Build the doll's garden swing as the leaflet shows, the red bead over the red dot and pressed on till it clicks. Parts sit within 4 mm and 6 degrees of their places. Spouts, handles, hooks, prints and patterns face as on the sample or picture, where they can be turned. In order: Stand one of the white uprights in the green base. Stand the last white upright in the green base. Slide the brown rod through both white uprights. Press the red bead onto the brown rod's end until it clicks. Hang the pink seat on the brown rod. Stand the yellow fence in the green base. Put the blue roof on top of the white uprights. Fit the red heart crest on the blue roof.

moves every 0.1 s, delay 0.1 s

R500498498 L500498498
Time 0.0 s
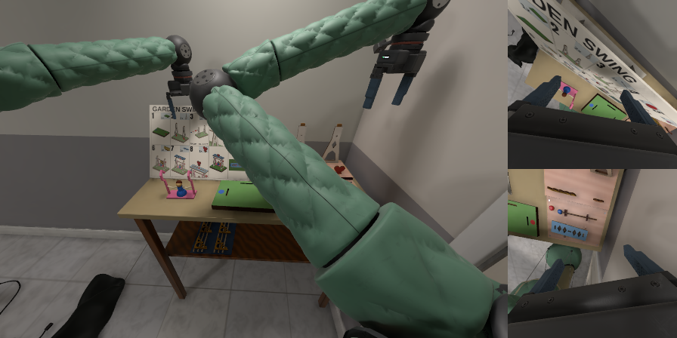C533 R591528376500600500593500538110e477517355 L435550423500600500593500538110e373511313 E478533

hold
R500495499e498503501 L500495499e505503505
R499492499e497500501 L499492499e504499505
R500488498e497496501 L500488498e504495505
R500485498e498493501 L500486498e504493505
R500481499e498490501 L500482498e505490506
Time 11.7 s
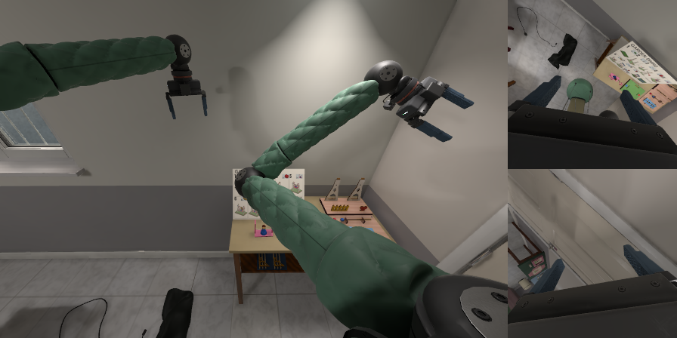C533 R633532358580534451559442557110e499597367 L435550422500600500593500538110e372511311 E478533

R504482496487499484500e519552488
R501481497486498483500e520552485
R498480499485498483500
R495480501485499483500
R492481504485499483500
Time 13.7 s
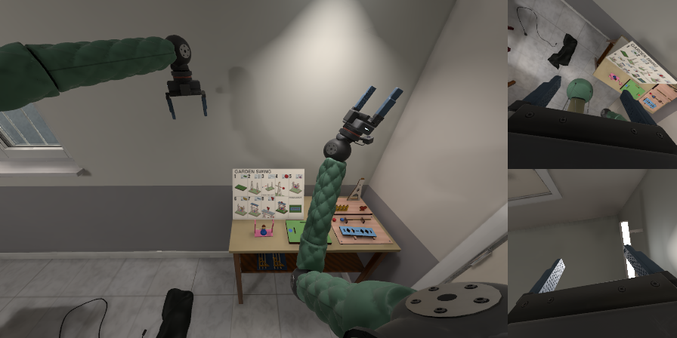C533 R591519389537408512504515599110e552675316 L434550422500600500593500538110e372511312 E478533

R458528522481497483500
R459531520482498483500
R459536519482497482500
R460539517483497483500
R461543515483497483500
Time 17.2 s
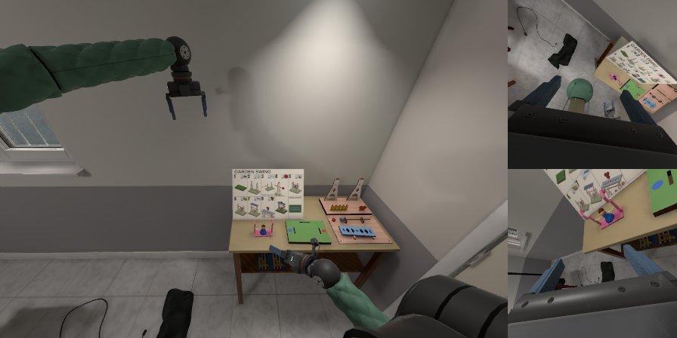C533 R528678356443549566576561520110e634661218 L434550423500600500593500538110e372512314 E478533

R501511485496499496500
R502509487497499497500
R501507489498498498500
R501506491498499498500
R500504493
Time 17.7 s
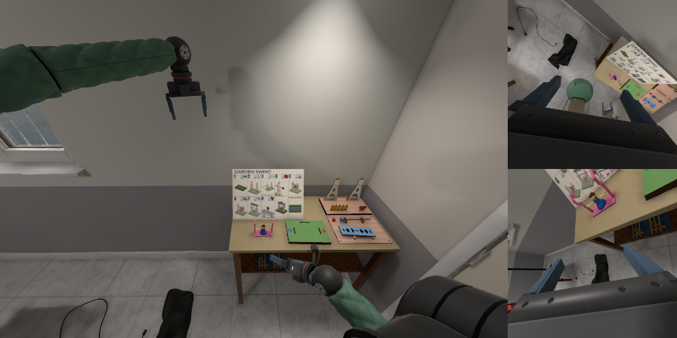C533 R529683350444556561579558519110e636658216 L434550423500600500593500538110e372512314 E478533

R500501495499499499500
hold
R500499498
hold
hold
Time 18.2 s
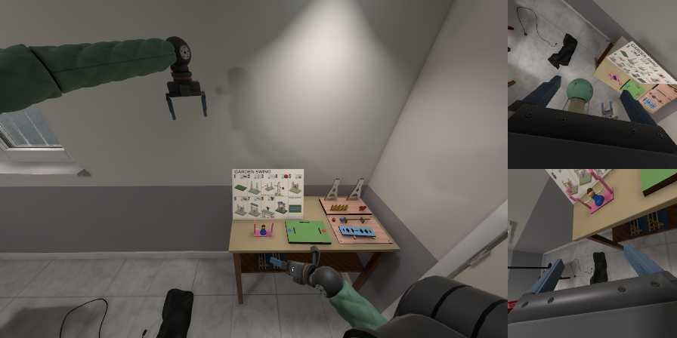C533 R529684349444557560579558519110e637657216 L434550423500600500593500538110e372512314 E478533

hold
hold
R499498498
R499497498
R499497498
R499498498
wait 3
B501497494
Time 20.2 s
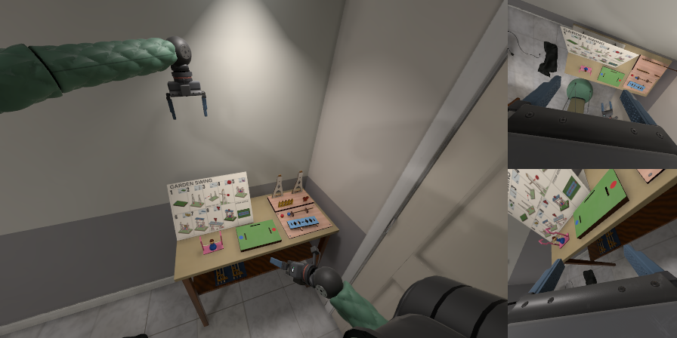C533 R529684348444557560579558519110e639657212 L434550423500600500593500538110e377512319 E478533

B514460419
B513461421
B512464424
B512467430
B511470437
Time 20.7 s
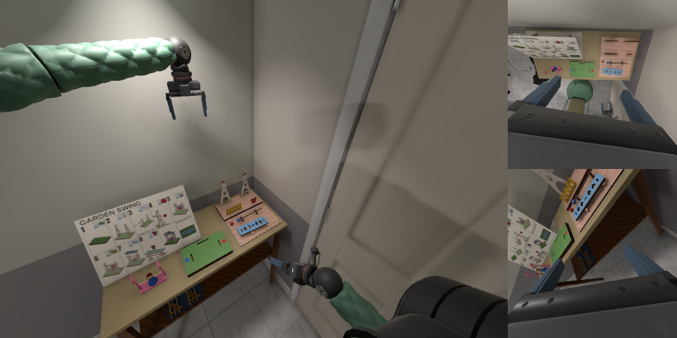C533 R528684348444557560579558519110e637657212 L434550423500600499593500538110e374512317 E478533

B510474446
B508479457
B506484467
B504490478
hold
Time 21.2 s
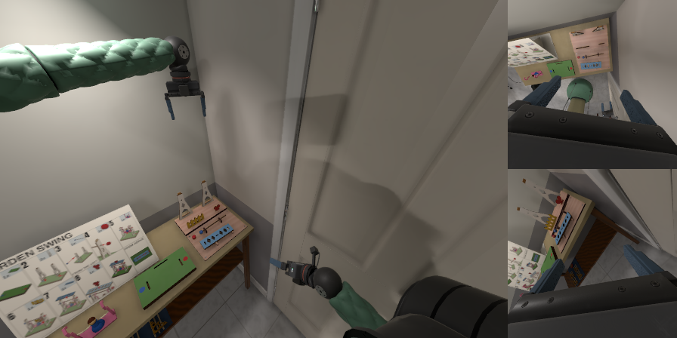C533 R527684348444557560579558519110e635657213 L433550423500600500593501538110e370512313 E478533

hold
hold
hold
hold
hold
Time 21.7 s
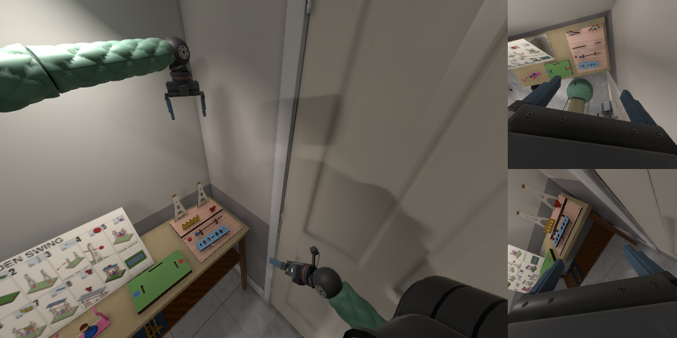C533 R529683349444557560579558519110e637657216 L434550423500600500593500538110e372512314 E478533

hold
hold
hold
L498498497 E501501
E516507
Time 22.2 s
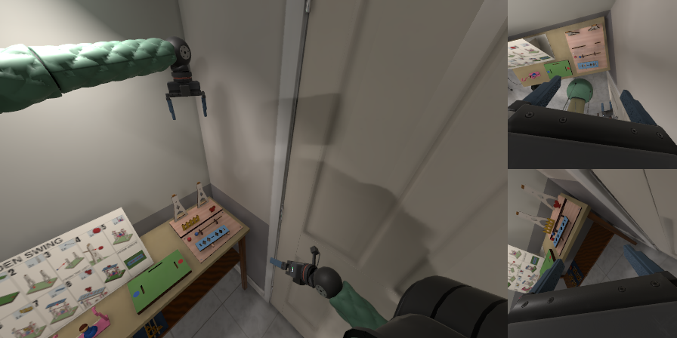C533 R528684348444557560579558519110e636657215 L433550423500600500593500538110e371512314 E478533

E543518
E578533
E608545
R500499499 E625552
E624552
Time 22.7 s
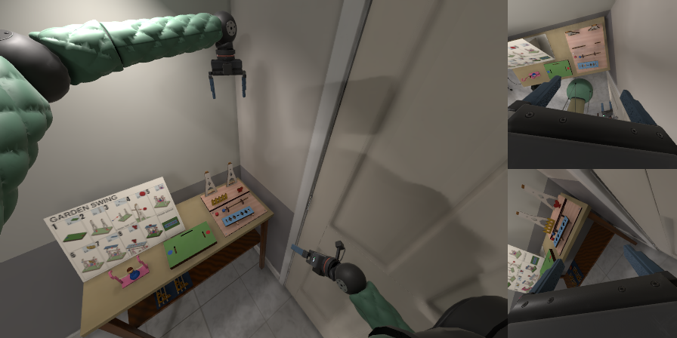C541 R565681334466557575581558493110e626654173 L500547435500600500600500506110e406509351 E497541

E607545
E575532
hold
hold
hold
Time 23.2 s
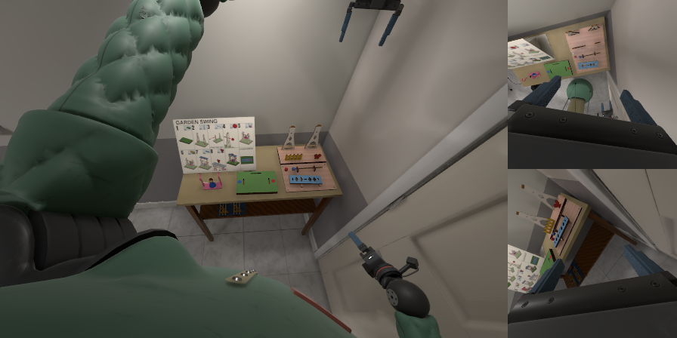C552 R605677297502557582570558458110e589650126 L590543417500600500593500462110e469505382 E523551

hold
hold
hold
L497499499
L496504501500502500500
L494510503500504500500
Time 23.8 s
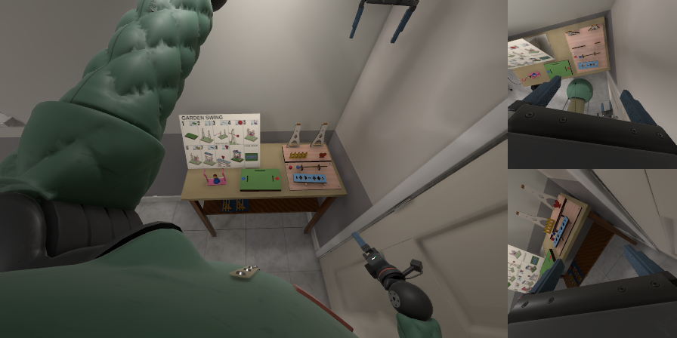C552 R606677296503557582569558457110e588650125 L592543416500600500592500461110e470506383 E523552

L491522508500507500500
L488532512500511500500
L485542515500514500500e493526509
L483547517500516500500e491527509
L483549517500516500500e493530509
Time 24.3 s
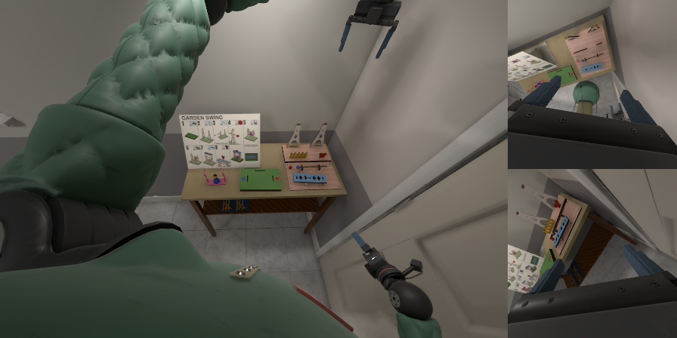C552 R606677296503557582569558457110e588650125 L587559422500600500583500445110e464516387 E523552

L483549517500517499500e491530508
L483549518500517499500
L483548517500516500500
L483549517500516500500
L483550518501517500460e497530505
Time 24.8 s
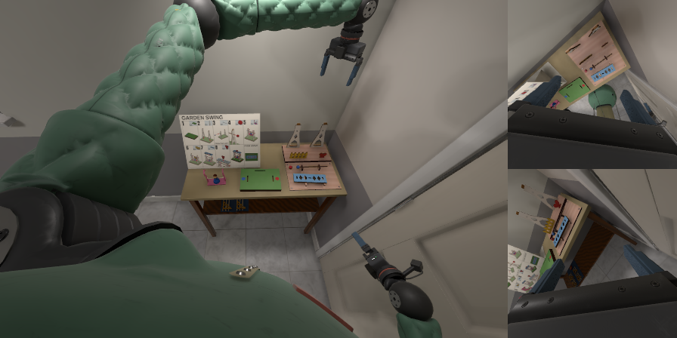C552 R606677296503557582569558457110e588650125 L579586431500600500563500422110e458531391 E523552

L483549518501517500460e496527503
L483548518500516500460e497528502
L483549517500516500460e498531502
L483548517500516500460e501531502
L483550518500516499480e500531501
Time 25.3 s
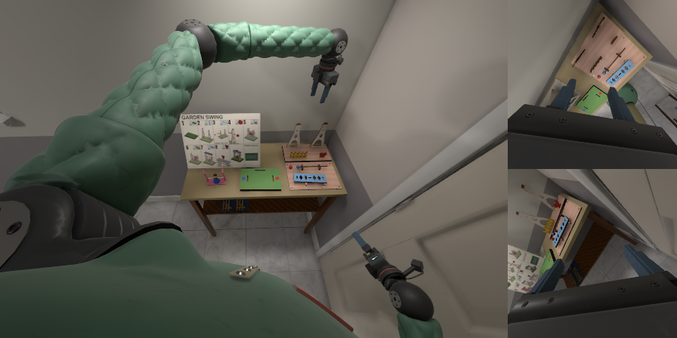C552 R606677296503557582569558457110e588650125 L571613441500600500537500407038e454545392 E523552

L483549518500516499500e502528500
L483549517501516500500
L485545516501515500500
L487541512500512500500
L491532508500508500500
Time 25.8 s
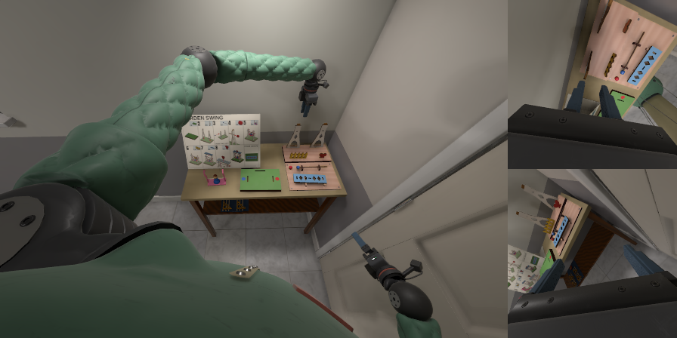C552 R606677296503557582569558457110e588650125 L563639450500600500509500400029e453559392 E523552

L495520504
L497512501e507508498
L498504499501501499500
hold
L498497500500500500500
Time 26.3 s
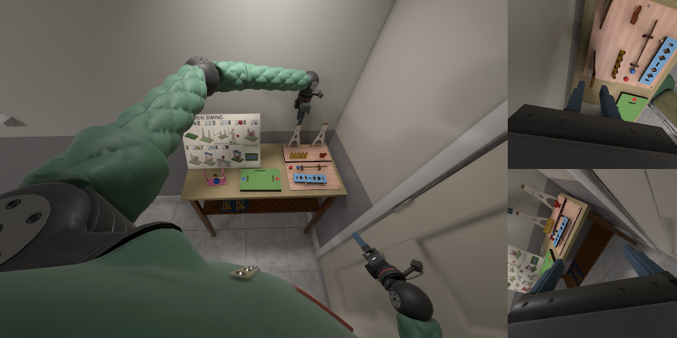C552 R606677295503557582569558457110e588650125 L561648451500600500503500400029e453562392 E523552

L499498500
hold
hold
hold
L498497499
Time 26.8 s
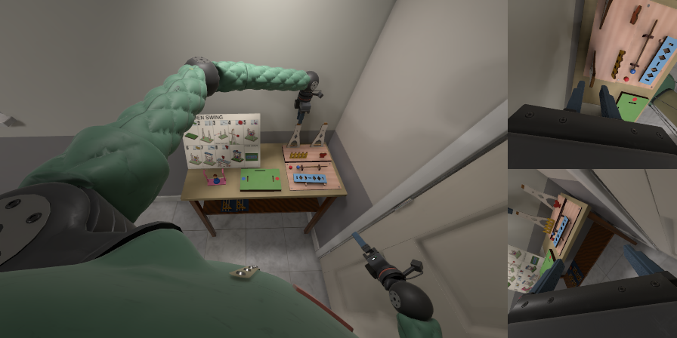C552 R606677296503557582569558457110e588650125 L562648452500600500503500400029e454562392 E523552

L497496498
hold
hold
hold
L499501500
L500503500
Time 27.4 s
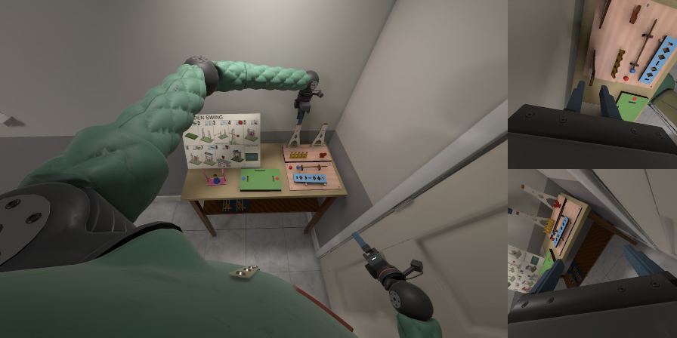C552 R606677296503557582569558457110e588650125 L561647451500600500504500400029e453562392 E523552

L500507500
L500511500
L500516500
L500518500
L499519499
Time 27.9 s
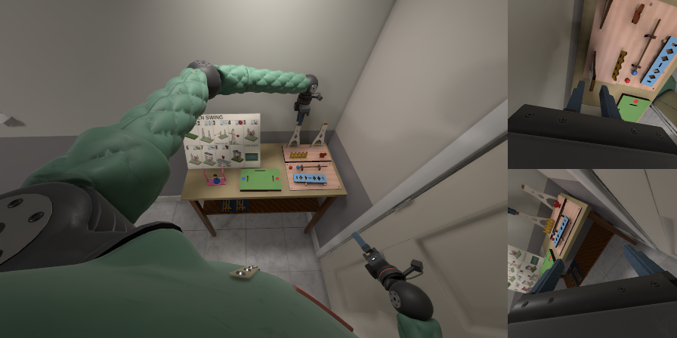C552 R606677296503557582569558457110e588650125 L562653452500600500504500400029e455566391 E523552

L499517499e511511497
L498516499e510510497
L499511500e510509497
L498508499
L499503499
